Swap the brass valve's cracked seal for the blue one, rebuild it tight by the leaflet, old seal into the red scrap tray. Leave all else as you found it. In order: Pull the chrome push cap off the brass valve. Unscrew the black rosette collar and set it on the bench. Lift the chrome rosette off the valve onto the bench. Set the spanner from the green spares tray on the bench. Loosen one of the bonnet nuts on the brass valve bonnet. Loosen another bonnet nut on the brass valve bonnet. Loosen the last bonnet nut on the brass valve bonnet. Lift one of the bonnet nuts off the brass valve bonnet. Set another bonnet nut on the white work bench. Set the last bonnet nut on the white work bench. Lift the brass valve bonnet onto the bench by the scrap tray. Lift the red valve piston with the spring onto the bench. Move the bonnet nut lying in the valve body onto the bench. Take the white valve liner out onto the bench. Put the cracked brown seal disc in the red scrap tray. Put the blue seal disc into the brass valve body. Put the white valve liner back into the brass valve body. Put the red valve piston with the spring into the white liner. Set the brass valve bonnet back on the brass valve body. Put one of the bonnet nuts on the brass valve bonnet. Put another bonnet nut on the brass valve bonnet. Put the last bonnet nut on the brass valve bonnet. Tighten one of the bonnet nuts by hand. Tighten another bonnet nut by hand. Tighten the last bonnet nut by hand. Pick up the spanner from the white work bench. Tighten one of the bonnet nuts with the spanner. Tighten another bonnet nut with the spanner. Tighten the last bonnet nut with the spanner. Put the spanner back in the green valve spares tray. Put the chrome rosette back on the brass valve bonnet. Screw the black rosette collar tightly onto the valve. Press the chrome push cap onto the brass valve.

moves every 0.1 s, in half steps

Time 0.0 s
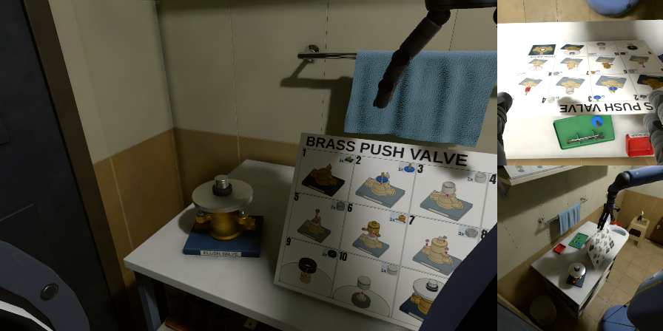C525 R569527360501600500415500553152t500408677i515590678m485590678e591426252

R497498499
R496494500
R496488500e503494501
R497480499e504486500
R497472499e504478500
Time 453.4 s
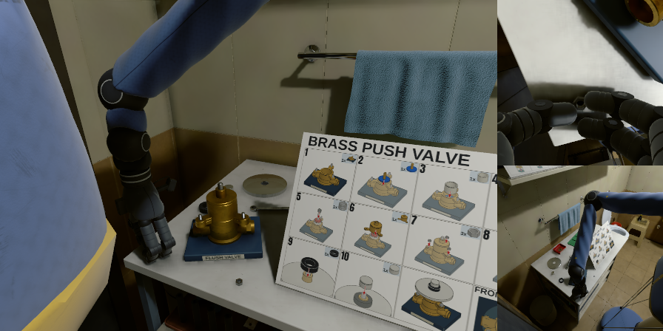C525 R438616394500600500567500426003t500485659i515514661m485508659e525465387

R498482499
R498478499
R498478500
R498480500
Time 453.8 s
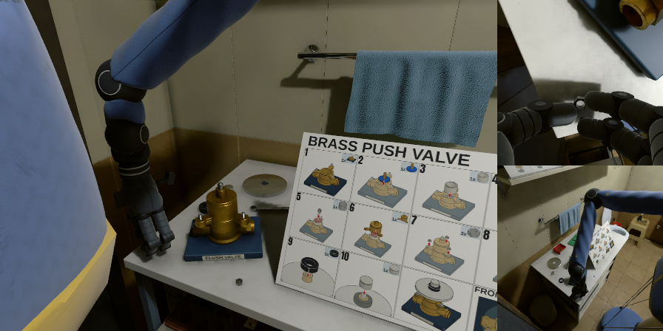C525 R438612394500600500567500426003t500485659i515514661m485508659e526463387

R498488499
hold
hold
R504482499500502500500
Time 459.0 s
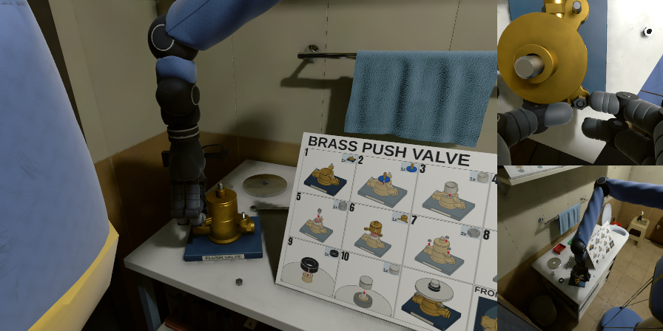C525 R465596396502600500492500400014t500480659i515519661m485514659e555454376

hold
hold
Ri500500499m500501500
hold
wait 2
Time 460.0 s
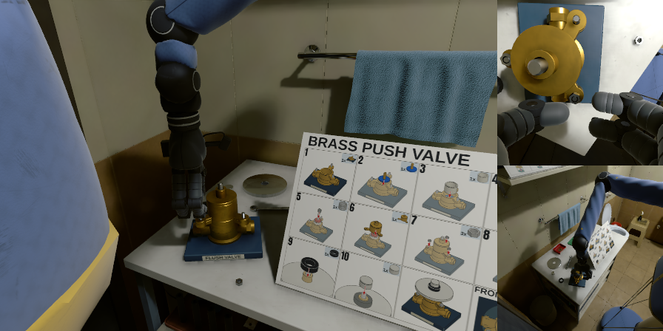C525 R467588394502600500501500400021t500477659i515521660m485520660e556448376

R521454466498470500500
R525454459498464500500
R540468443500454500500
R552490426498446500500
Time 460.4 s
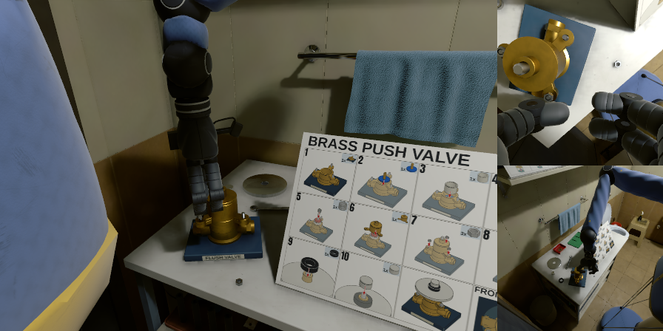C525 R475581383501600501532501405021t500477659i515521660m485520660e564440371

R549524430498442500500e550506467
R538560445498440500500e532534480
R529586458498440500500e520554489
R523596468498442500500
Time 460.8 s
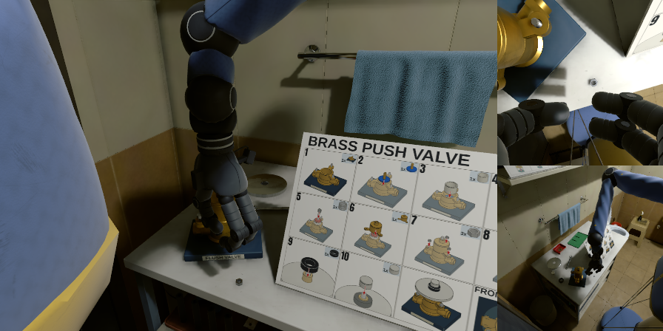C525 R484595372501600500570500429021t500477659i515521660m485520660e571445366

R520590472500446500500e533588475
R517574475500454502500e545606456
R512550481500468502500e541586457
R505528488502482500500e524550473
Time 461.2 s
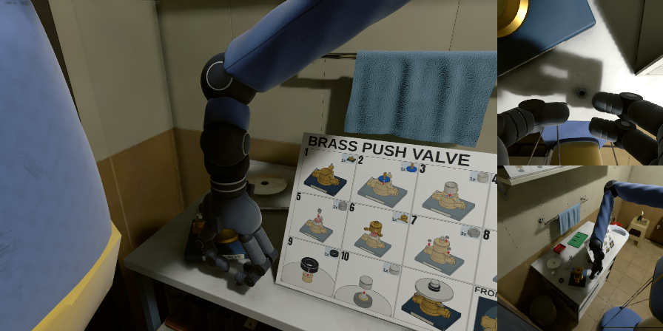C525 R488610368500600500588500453021t500477659i515521660m485520660e578464360

R501514496502492500500e513526485
hold
hold
hold
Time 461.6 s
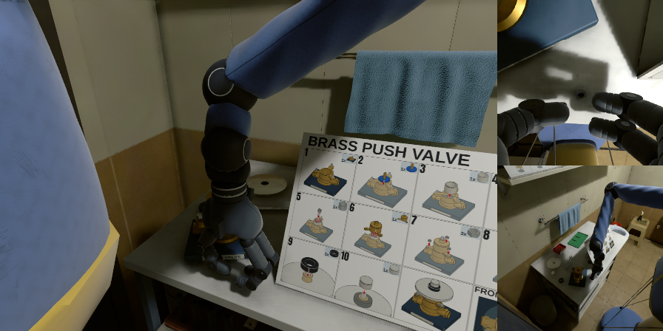C525 R487611367500600500589500455021t500477659i515521660m485520660e579467358

hold
hold
R498498499
R498502499500502500500
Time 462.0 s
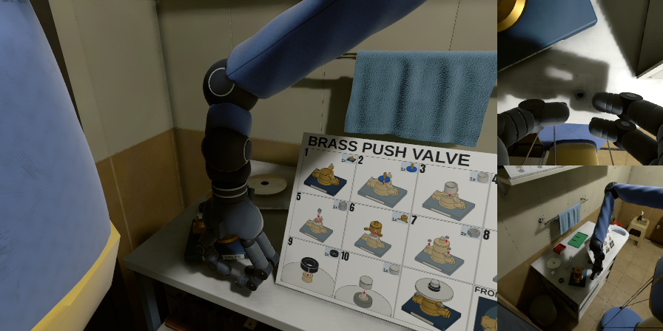C525 R488612367500600500589500455021t500477659i515521660m485520660e579467358

R496512499500508500500
R496518499500512500500
R496518499500510500500
R498516499500506498500
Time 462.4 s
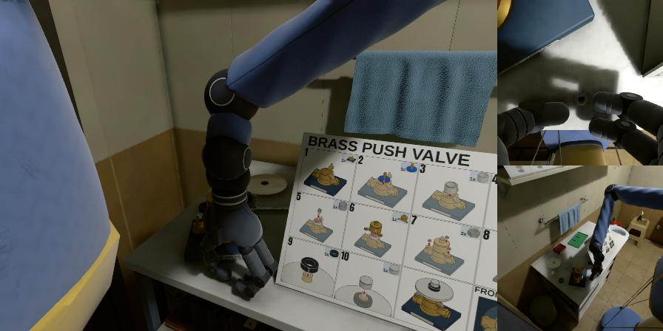C525 R487616367500600500586500448021t500477659i515521660m485520660e579471358

R498514500
R498508500
R498502499
hold
Rt500505500i500496500m500496500
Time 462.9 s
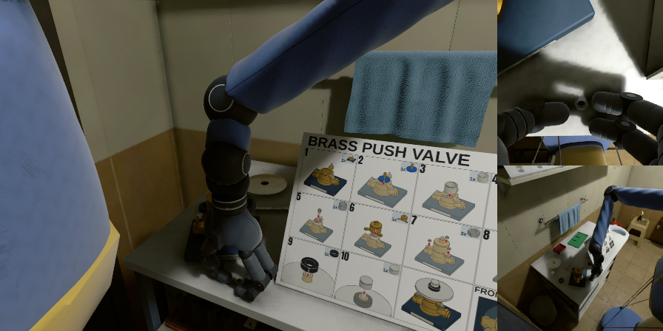C525 R487617368500600500585500448021t500477659i515521660m485520660e578473358

Ri500495500
Rt500505500m500495500
Rt500504500i500495500m500495500
Rt500503500i500495500m500495500
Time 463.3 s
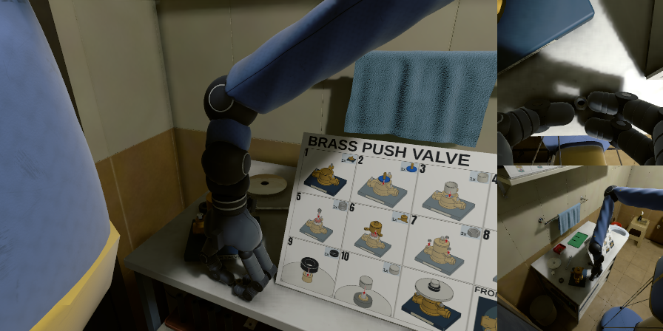C525 R487617368500600500585500448010t500483659i515516660m485515660e578473358

Rt500503500i500495500m500495500
Rt500504500i500495500m500495500
Rt500499500i500501500m500495500
Rt500500499i500499499m500501500
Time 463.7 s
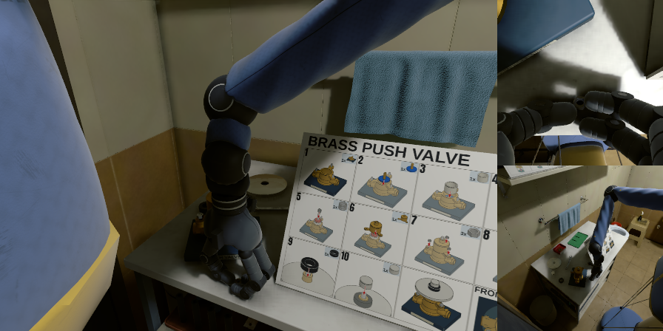C525 R487617368500600500585500448004t500485659i515513661m485509660e578473358

Rt500502498i500497498m500500499
Rt500505498i500495499m500499499
hold
Ri500495498
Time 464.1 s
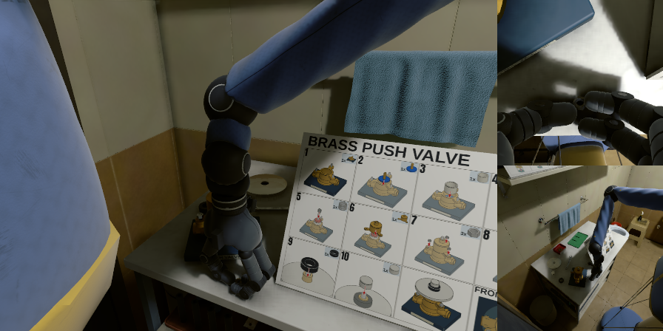C525 R487617368500600500585500448003t500485659i515513661m485509659e578473358

hold
hold
R498496499
R498492499
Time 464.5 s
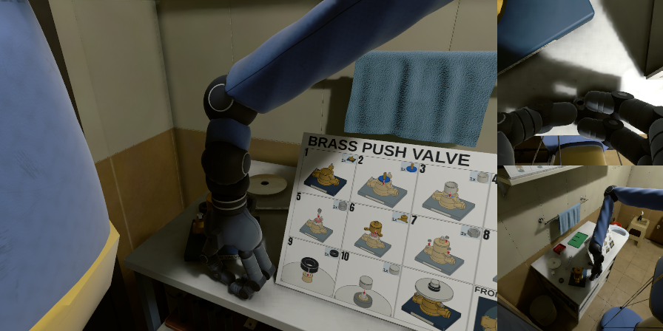C525 R487617367501600500585499448003t500485659i515513661m485508659e578473358

R498488499
R498486499
R498482500
R498478500
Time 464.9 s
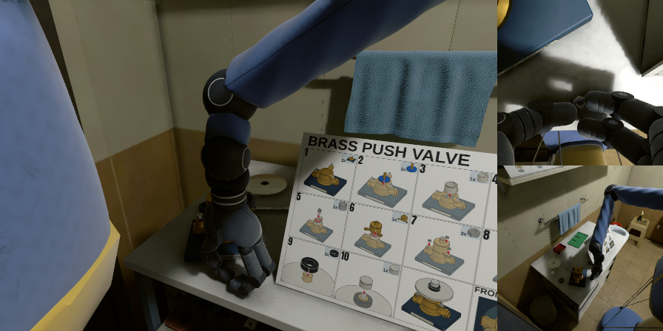C525 R487615367500600500585500448003t500485659i515514661m485508659e578471358

R498478499
R498480499
hold
hold
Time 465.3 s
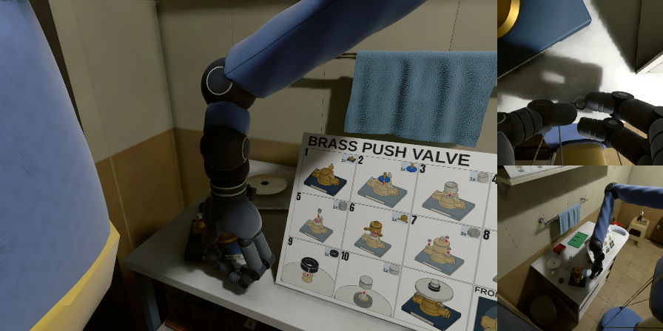C525 R487611367500600500585500448003t500485659i515514661m485508659e579468358

R498498499
hold
R498496500500498500500
R499486504500488500500
R500474508500476500500
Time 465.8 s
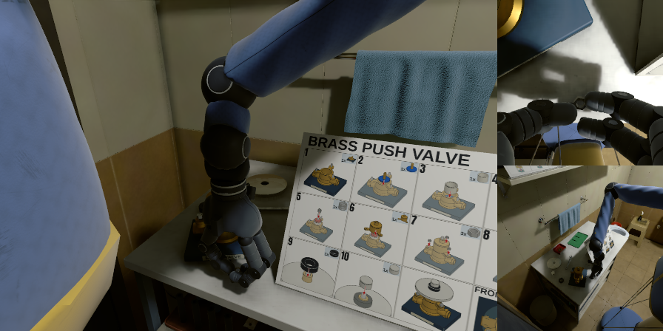C525 R487610368500600500587500451003t500485659i515514661m485508659e579467358

R501458514500454500500e505452505
R503442522500434500500e500434508
R505432528500424500500e502420508
R505434530498422500500
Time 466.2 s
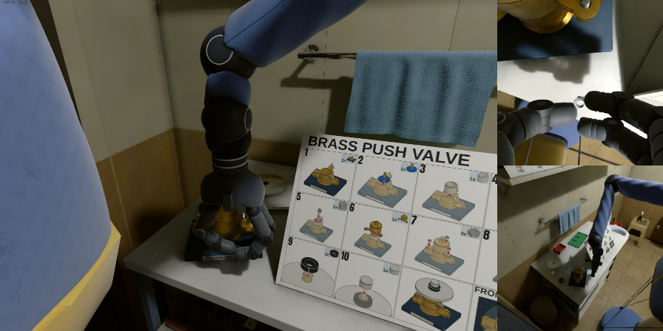C525 R489599372500600500600500494003t500485659i515514661m485508659e578454360

R508448541498422500500
R509468551500424500500
R508484558500430500500e491466506
R507494560500436500500e482470513
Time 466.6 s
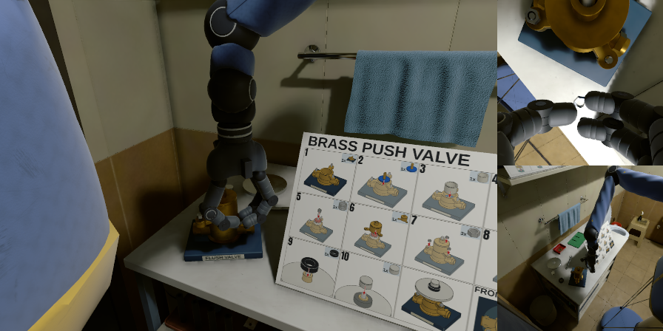C525 R491591383500600500587500549003t500485659i515514661m485508659e576443362

R506496556500442500500
R504496549500450500500
R505498536500460500500
R503498528500470502500
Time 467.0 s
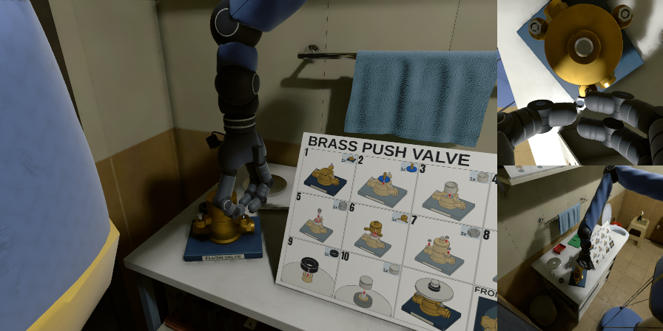C525 R492591394500600500562500579003t500485659i515514661m485508659e572438365

R499498515
R499498502502496500500
hold
R496496499
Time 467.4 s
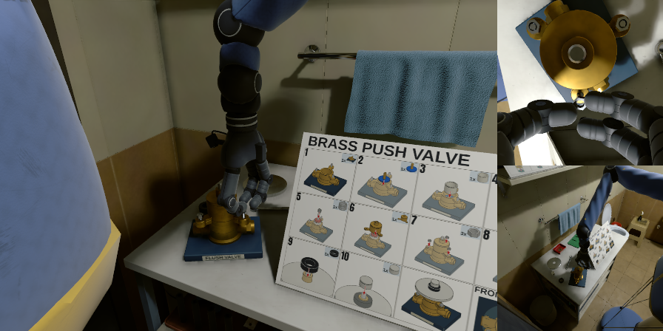C525 R493591396500600500556500583003t500485659i515514661m485508659e572437365

hold
hold
R498502499502500500500
R498506499502500501500
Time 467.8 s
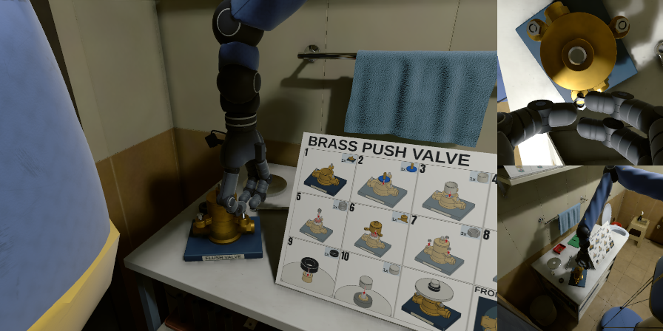C525 R493591396500600501556499583003t500485659i515514661m485508659e572438365

R496508499504500501500
R496506499504500501500
R497504497
R499504496
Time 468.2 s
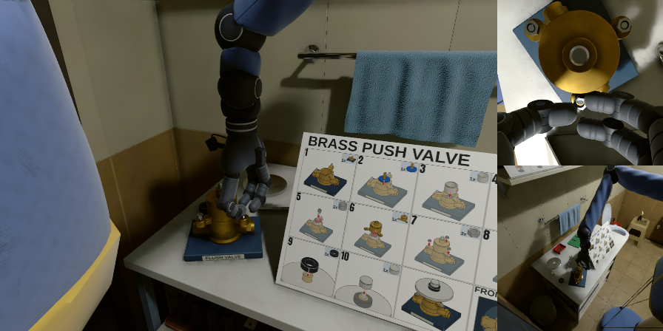C525 R492593396499600503556498583003t500485659i515514661m485508659e573439364

R500504498
R500502498
R500502498
R500502498
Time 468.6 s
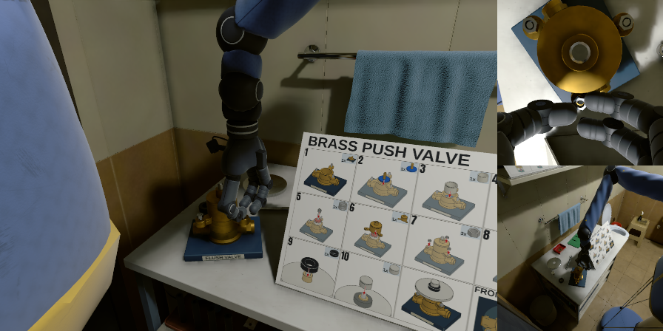C525 R493594396499600503556498583003t500485659i515514661m485508659e573440364

R498502499
R498502499
R498502499
R498502499
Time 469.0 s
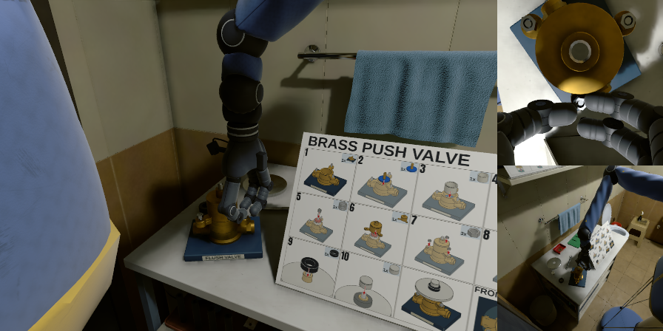C525 R493595396499600503556498583003t500485659i515514661m485508659e573441364

hold
hold
Rt500503498i500494496
hold
R498498499500502500500
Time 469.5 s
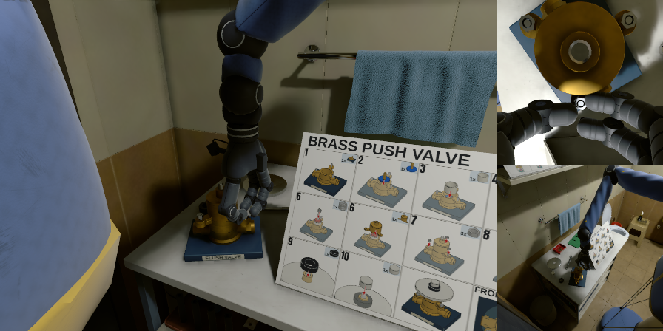C525 R493596396499600503556498583003t500486659i515514661m485508659e573441364

R498498499500512500500
R495498497502524500500
R495498497502534500500
R495498497500540500500
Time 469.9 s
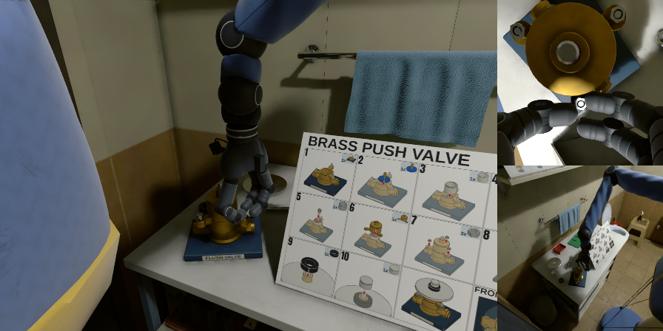C525 R493596395499600504569498572003t500486659i515514661m485508659e574443364

R495498497500542498500
R495498497500542498500
R495498497500536500500e502510500
R495498497500528500500t500502499i500495497
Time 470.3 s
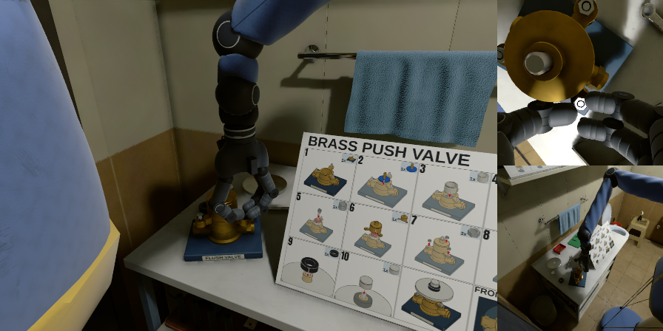C525 R492596395500600503588498548003t500486659i515514661m485508659e575446364

R496498499500516500500t500501500i500498499
R498498499t500499500i500501500m500501500
Rt500498500i500502500m500503500
Rt500496500i500504500m500504500
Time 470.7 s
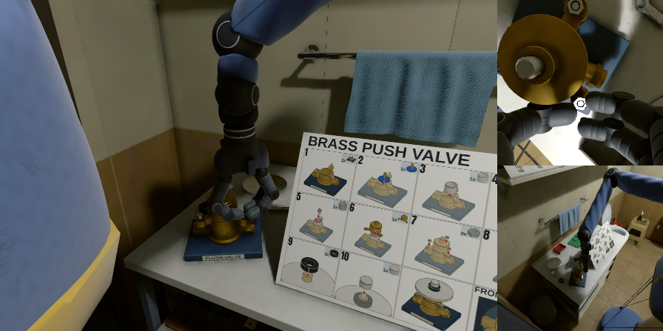C525 R492596395500600503591498542004t500485659i515515661m485509659e575446363

Rt500495500i500505500m500505500
Rt500494500i500506500m500510501
hold
hold
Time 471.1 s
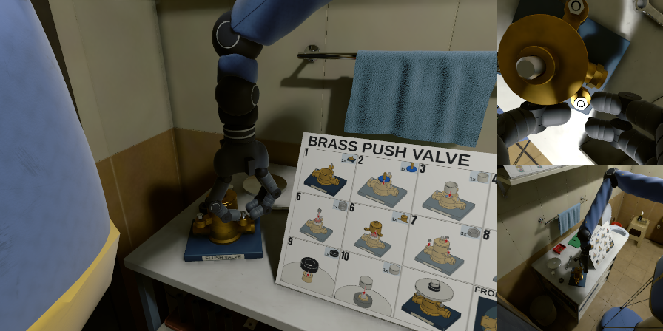C525 R492596395501600503591498542018t500478659i515521661m485518660e575446363

hold
Ri500500499m500501500
Rm500501500
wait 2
R498480499
R496464499t500496500i500504500m500504500
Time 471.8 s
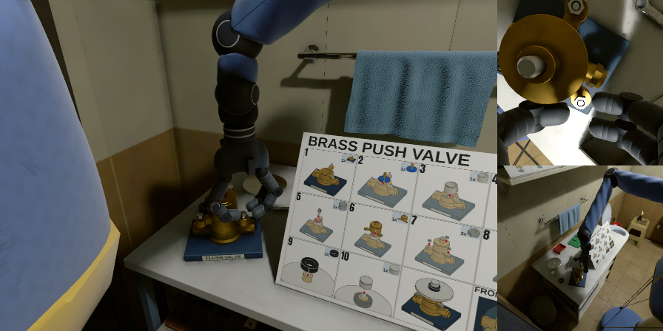C525 R492594395501600503591498542021t500477659i515521660m485521660e575445363

R496468499t500488500i500512500m500513500
R496482499t500485505i500520511m500520511
R496488501500498500500t500481515i500525518m500525518
R494488501t500475516i500522514m500522514
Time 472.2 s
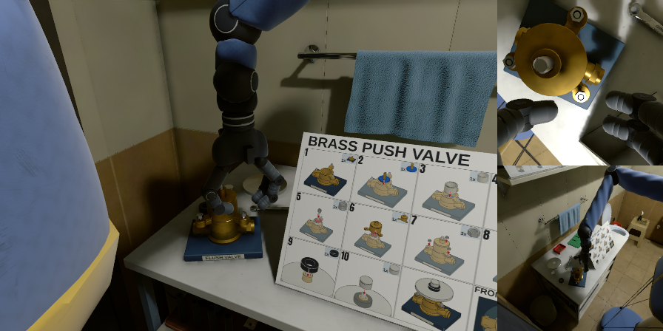C525 R492590395500600503591498542057t500462666i515542671m485541671e576442363

R494488501t500473511i500521506m500521506
R496488501t500472504i500522502m500522502
R496488499500498498500t500480500i500520501m500521501
R496488499t500488499i500514500
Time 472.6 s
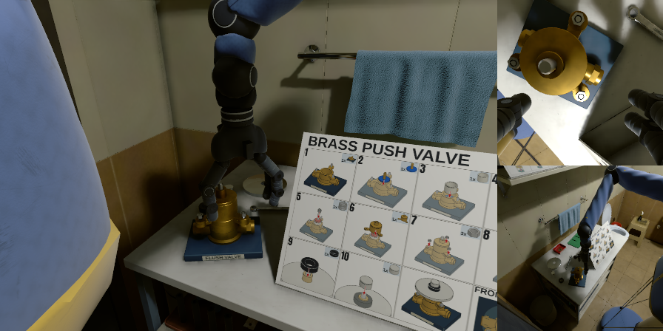C525 R491588395501600503590498543119t500428677i515569678m485569678e575440363

R494488499
R494488499i500503500
R496488501498498500500
R496488501
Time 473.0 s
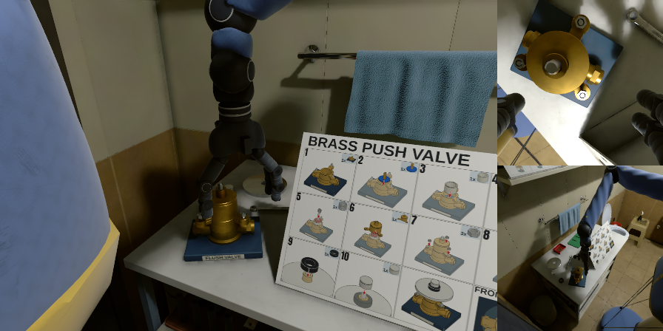C525 R491585396501600503590498544130t500423676i515576678m485575678e575439363

R496488501
R496488499
R496486499
R496486499500498500500
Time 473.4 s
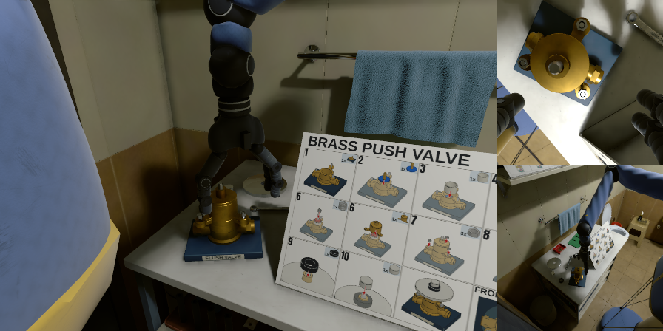C525 R490583396501600502590498544130t500423676i515576678m485575678e575437363

R494486501
R494486501
R494486501
R494484499500498500500
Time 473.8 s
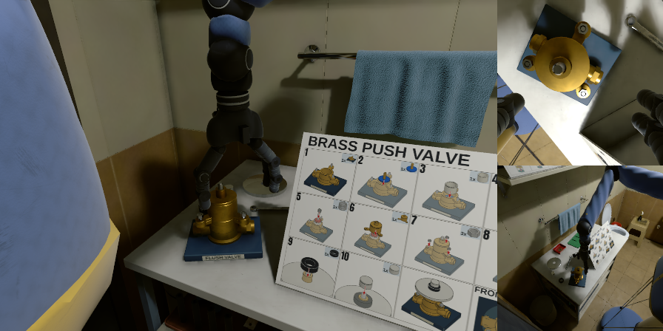C525 R490581396500600502589498545130t500423676i515576678m485575678e574435363

R494484499
R494482501498498500500
R494482501
R494484501500498500500
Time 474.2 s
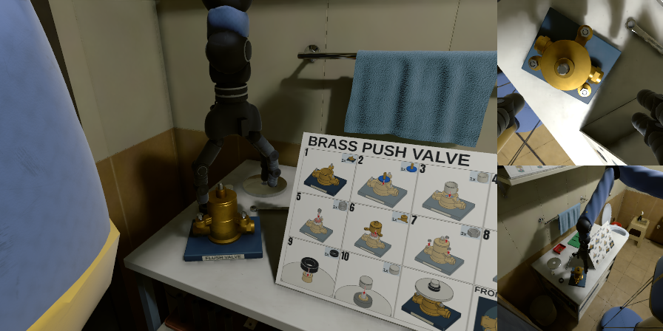C525 R489577397500600502589499546130t500423676i515576678m485575678e574433363

R494484501e494486501
R496482501e498484499
R494482501500498500500
R494484499
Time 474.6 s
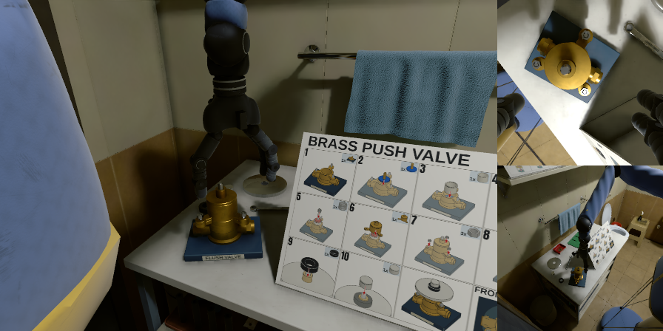C525 R488574397500600502588499548130t500423676i515576678m485575678e574430363

R490486502498498499500
R489490505
R483492508500498500500
R482494509500498500500
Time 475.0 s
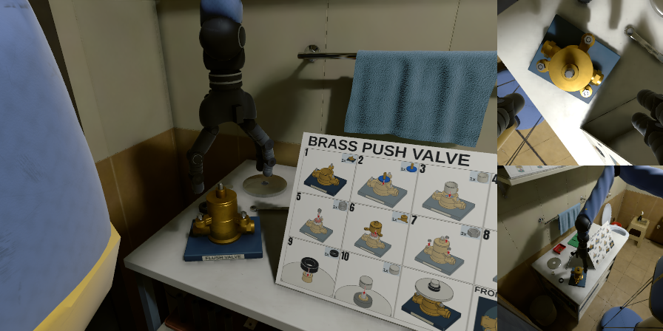C525 R486572398500600501587499549130t500423676i515576678m485575678e572428364

R482498509500498500500
R480498509500498500500
R479498507500498500500
R482496509500498500500
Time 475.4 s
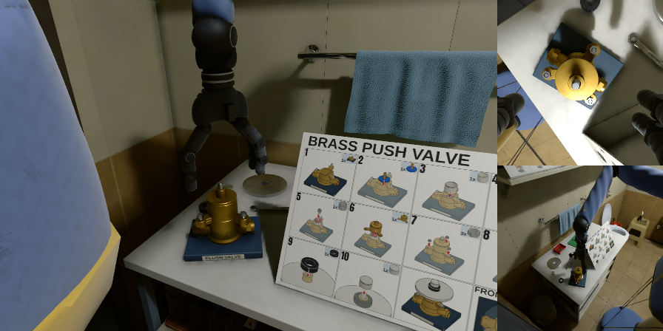C525 R483572400500600501587500550130t500423676i515576678m485575678e568429367

R483498508500498500500
R483498508
R483498506500498500500
R485498506
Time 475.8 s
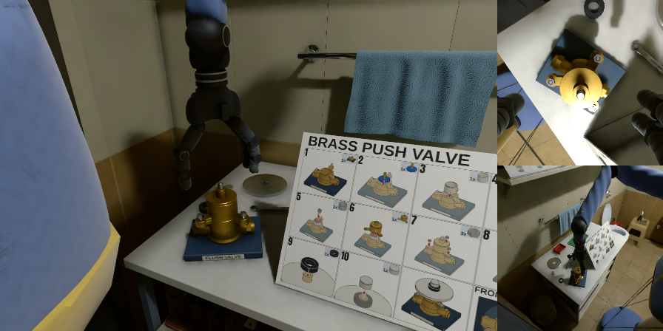C525 R479572402500600501586500551130t500423676i515576678m485575678e565429369

hold
hold
hold
hold
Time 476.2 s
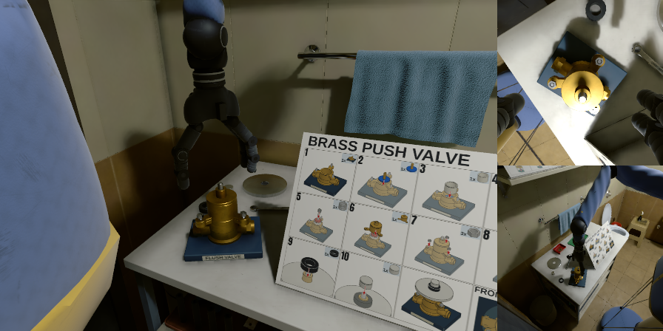C525 R479572403500600501586500552130t500423676i515576678m485575678e565429369

R498514499
R496532499
R496546499
R496550499
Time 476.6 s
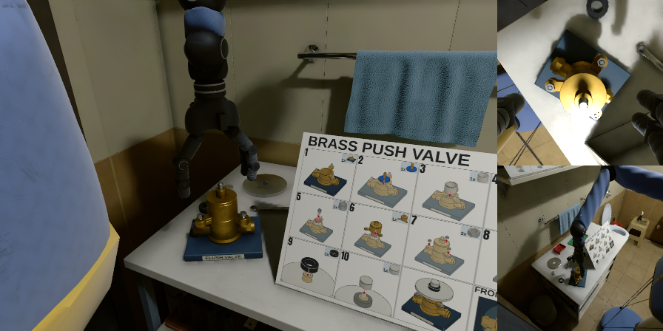C525 R478578403500600500586500552130t500423676i515576678m485575678e564434370

R495552497500500500500
R495550495
R497538497e493528506
R497524497
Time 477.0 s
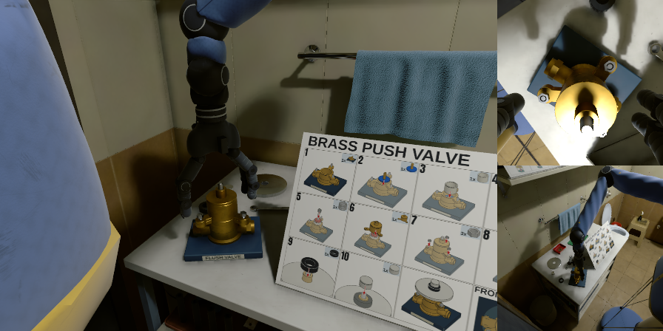C525 R478589402500600500586500552130t500423676i515576678m485575678e562442372

R496510499
hold
hold
hold
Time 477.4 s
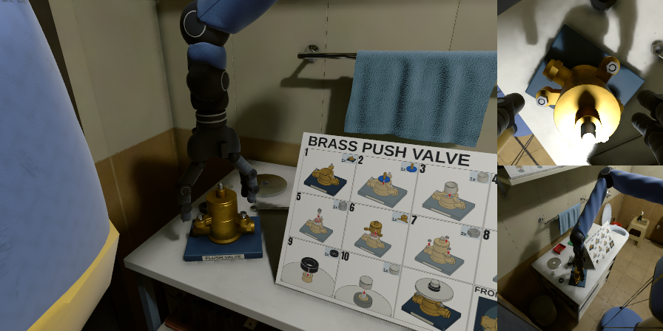C525 R478591402500600500586500551130t500423676i515576678m485575678e562443372

R536500497
R567504498
R548504501
R505502505
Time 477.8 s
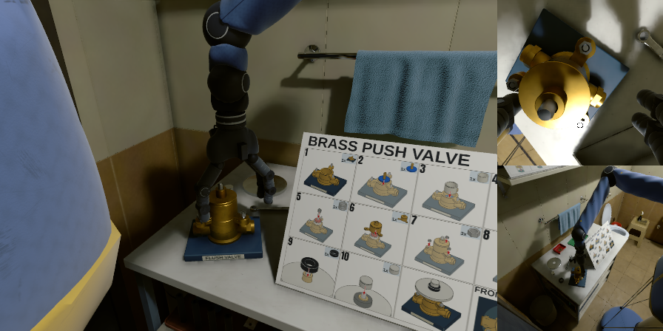C525 R487592403499600500586500552130t500423676i515576678m485575678e569443368

R475500506
R464500505
R467498516
R480498528
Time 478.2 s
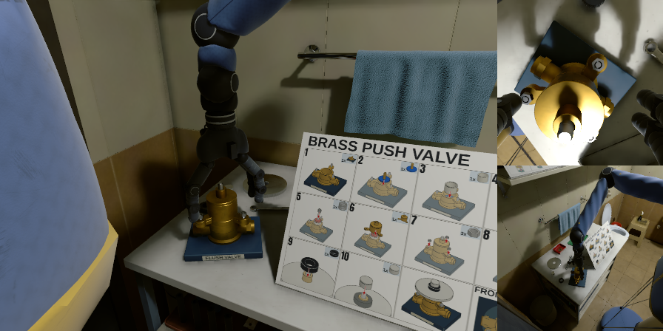C525 R481592405500600500585500552133t500420676i515576678m485575678e565444371

R501500529t500504501
R518500524
R513496519t500507502
R497494511t500509502
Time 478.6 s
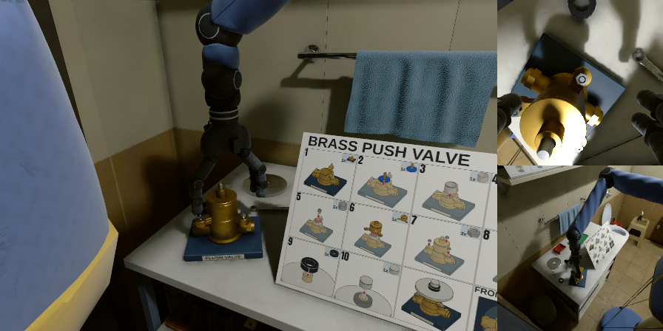C525 R483592410499600500586501551131t500422676i515576678m485575678e564444371

R475490475t500507502
R467488442t500502500
R511496452t500498500e519494487
R555508480
